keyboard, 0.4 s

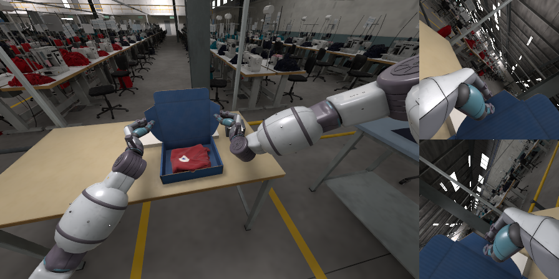R 48 364 644, -74 0 67, 67 -2 74, 0, tips 22 45 153, 32 64 155, 6 63 155. L -290 367 576, 44 0 90, 90 0 -44, 0, tips 22 -49 153, 31 -69 154, 6 -69 154. Base. Camera 576, 0 63 77, 100 0 0

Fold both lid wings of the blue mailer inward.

R> a2 f1 s4 e5 L> d3 s3 q6
